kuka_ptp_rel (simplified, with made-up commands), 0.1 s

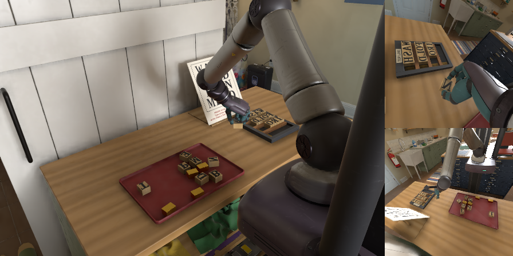R joints 23 53 15 83 126 -70 -23, 532 -248 90, 15 -17 -97, -70 -71 1, 18, tips 15 24 124, 16 70 125, 6 45 63, -10 43 56, -22 42 51. Torso joints 747. Base. Camera -162 501 636, 70 -52 -49, -62 -79 -3

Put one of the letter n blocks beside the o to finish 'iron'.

PTP_REL {A1 1.63, A2 2.86, A3 -0.61, A4 -5.56, A5 2.83, A6 -3.50, A7 1.36}
GRIP(3.0)
